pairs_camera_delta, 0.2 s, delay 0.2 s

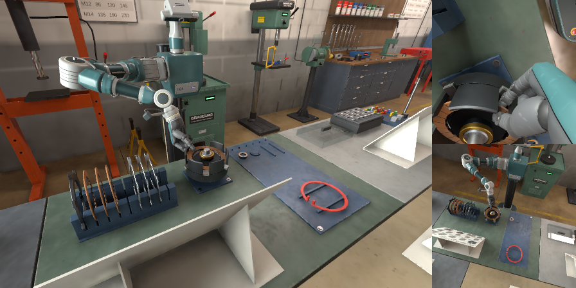R -94 21 828, 76 61 -23, -32 66 68, 0, tips 15 39 125, 17 55 126, 7 45 63, -11 43 56, -22 42 51. Base. Camera 524, 2 -87 -49

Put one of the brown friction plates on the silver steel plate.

position x=+0 y=+0 z=+0 grip=+3 thumb thumb_x=+0 thumb_y=-4 thumb_z=+0 index index_x=+0 index_y=+5 index_z=+0 middle middle_x=+0 middle_y=-1 middle_z=+1 ring ring_x=+0 ring_y=+0 ring_z=+0 little little_x=+1 little_y=+0 little_z=+0 | base forward=+0 left=+0 turn_left=+0.0
